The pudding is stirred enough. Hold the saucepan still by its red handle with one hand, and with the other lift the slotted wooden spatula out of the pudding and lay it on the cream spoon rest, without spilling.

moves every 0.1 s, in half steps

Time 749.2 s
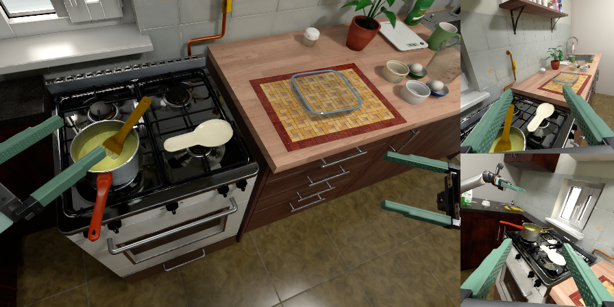C555 R574594305404507526525480595080e644628230 L452581310555507583583501444080e436616204

hold
Re517488497
Re544468491
Re557452490
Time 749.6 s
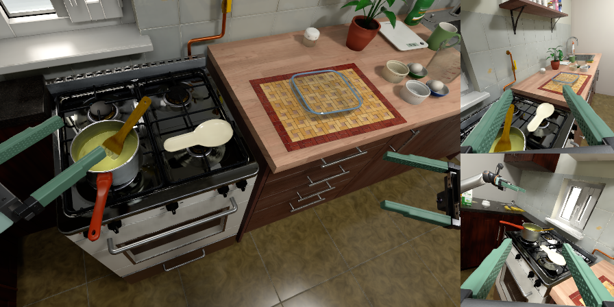C555 R574594305404507526525480595080e648625230 L452581310555507583583501444080e436616204

Re557446490
R500498500e550446492
Re545446496
Re540444497
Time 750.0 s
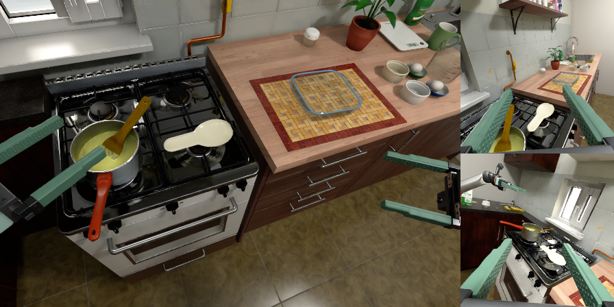C555 R574594305404507526525481595080e660613228 L452581310555507583583500444080e436616204

Re536444500
Re531448501
Re525452502
Re521454504
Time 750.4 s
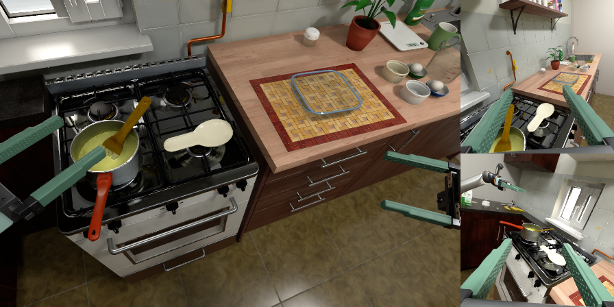C555 R574594305404507526525481595080e667602228 L452581310555507583583501444080e436616203

Re518456505
R500500500500500500460e516460505 L500500500500500500470
R479500499494500501500e506476513 L501500510495500504500
R456502495483500503500 L501500524490502508500
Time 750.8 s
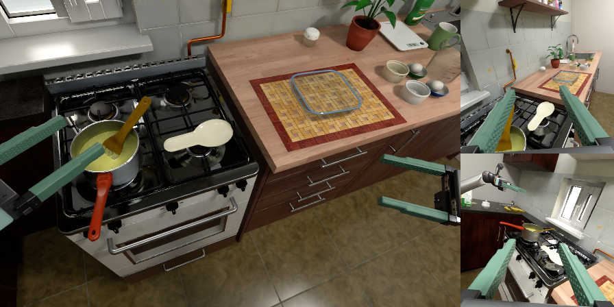C555 R573594305404507527525483595068e670594230 L453581311555509583583501444070e434615204

R432504491473498504500 L500502536486502510500
R419504492468500505500 L500504540483502511500
R415502492465500506500 L500502540482500512500
R414502489464500508500 L500500540484500513500
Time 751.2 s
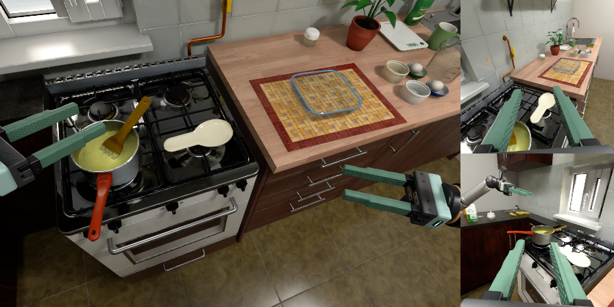C555 R554595303403509524524509597040e666595240 L453581321555525580582501443050e425605211

R414504489464500508500 L500500540484502513500
R411504490464500508500 L501502542482502512500
R413502491465500506500 L500502540482502512500
R412502488465498506500 L500502540484502513500
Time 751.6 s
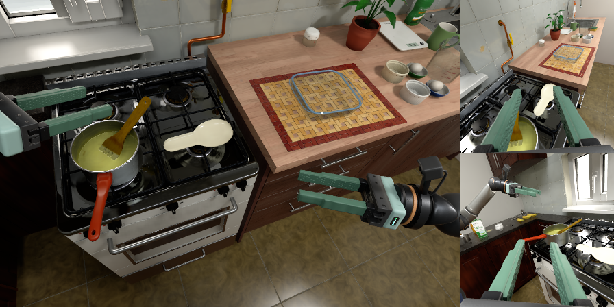C555 R535595301403510521523535591040e659590256 L453581330553540574581501441050e417593221

R416504490465500506500 L500502540484500513500
R413504491462500506500 L500500540482500512500
R415504492462500506500 L500502540482502512500
R414504489464500508500 L500502540483502515500
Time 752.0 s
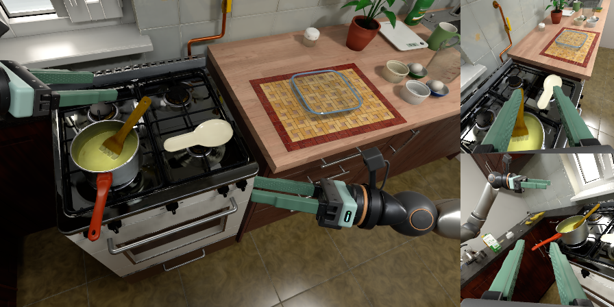C555 R516596298402510517520560578040e646579274 L453582339550555567580502440050e413581233

R416504490465500506500 L498500539484502513500
R412502488465498506500 L500498540482502512500
R411502490465500506500 L500500540482502512500
R416502490465500506500 L498500539484500513500
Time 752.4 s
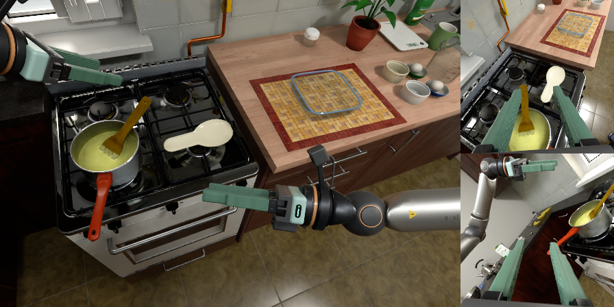C555 R499597297402510515517577562040e628576284 L453582346546566560579501439050e414568245

R412502488464500508500 L498500539484500513500
R414502489464500508500 L498500539482502512500
R414502489465500506500 L498500539482502512500
R416502490465500506500 L498500539484502513500
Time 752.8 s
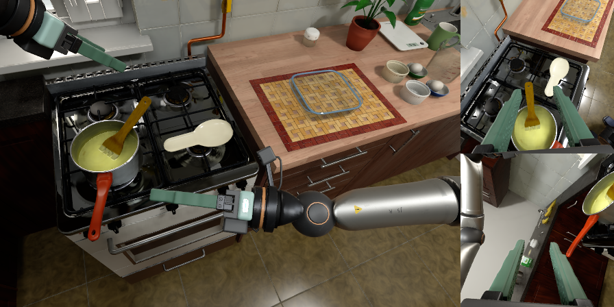C555 R478598294401509511512592536040e610579288 L452581356538579548578501437050e419556258

R414502489465500506500 L498500539484502513500
R416504490467500507500 L498498539484500513500
R417502491467500507500 L498498537484500513500
R423502490467500507500 L497498534485502512500
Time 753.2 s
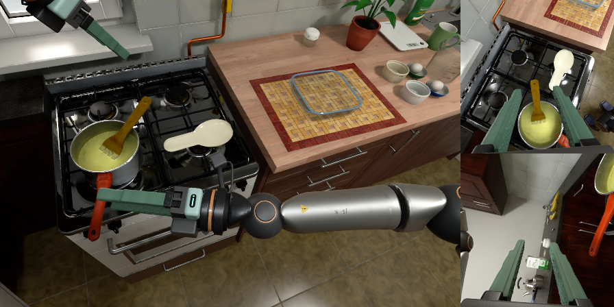C555 R462598292401507509508599514040e592585287 L452581363532587539577500436050e428547271

R439502494475500505500 L499500528489502510500
R460502495483500503500 L500500522492500509500
R481500497492500502500 L500498512
R494500498 L499498504499500502500
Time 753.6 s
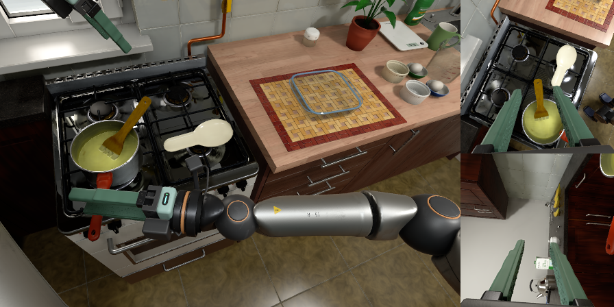C555 R452598291400505508505600500040e583589285 L452581368527591533577500436050e437544279

hold
hold
L500500500
R500504500e500504500 L500504500e500506500
R500516500e500514500 L500516500e500518500
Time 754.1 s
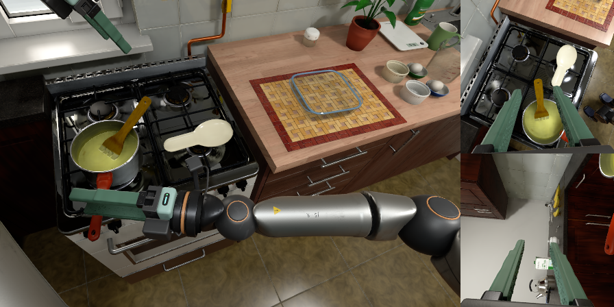C555 R452599291400505508505600500040e583590285 L452582368527591533577500436050e437544279

R500530500e500528500 L500530500e500530500
R500540500e500540500 L500542500e498538499
R500550500e499552497 L500550500e497544498
R500550500e499550497 L500548500e498544499
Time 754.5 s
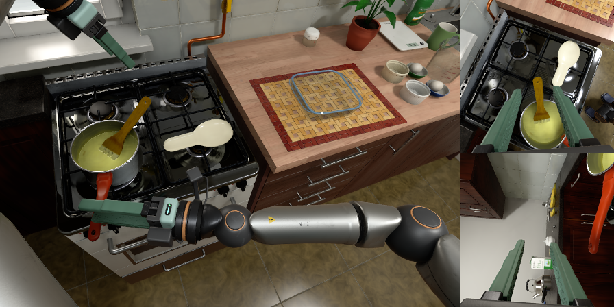C555 R452608291400505508505600500040e583598284 L452590368527591533577500436050e436552279

R500542500e500542500 L500542500e500542500
R500540500e500540500 L500540500e502542501
R500542500e500542500 L500542500e500542500
R500544500e500542500 L500544500e500542500
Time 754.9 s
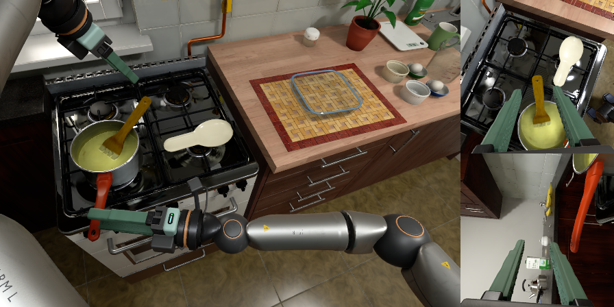C555 R452618291400505508505600500040e583608284 L452601368527591533577500436050e436561279

R500542500e500540500 L500542500e500542500
R500538500e500540500 L500538500e502542501
R500542500e500542500 L500542500e500542500
R500540500e500540500 L500540500e500540500
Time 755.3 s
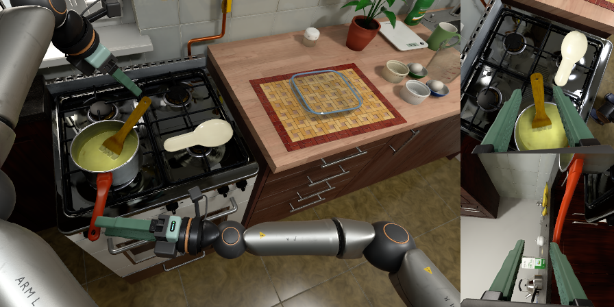C555 R452627291400505508505600500040e583617284 L452610368527591533577500436050e436571279

R500540500e500540500 L500540500e500540500
R500536500e499536502 L500536500e502540501
R500528500e499528504 L500530500e505536503
R500516500e501514503 L500516500e504522501
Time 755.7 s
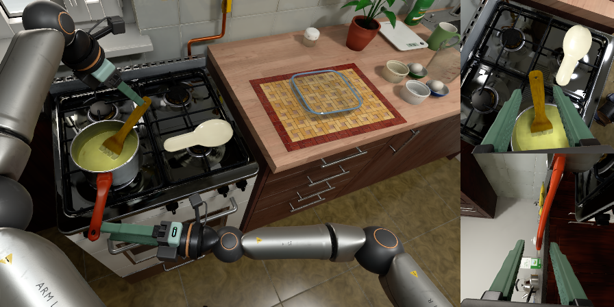C555 R452634291400505508505600500040e583625285 L452617368527591532577500436050e437579279

Re499504502
hold
hold
hold
R486504496 L506514506
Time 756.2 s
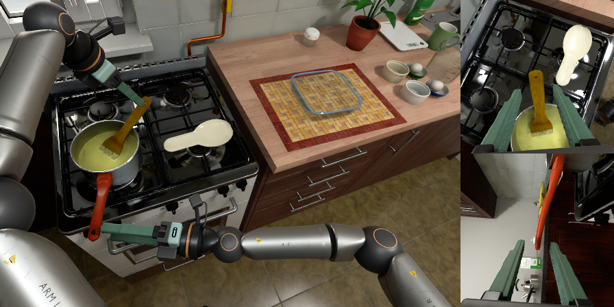C555 R452635291400505508505600500040e583625285 L452617368527591533577500436050e437580279

R475504491501498503500 L510528514e507500507
R474504492 L511534517e510500511
R479504499 L511530517
R482502498 L510528514
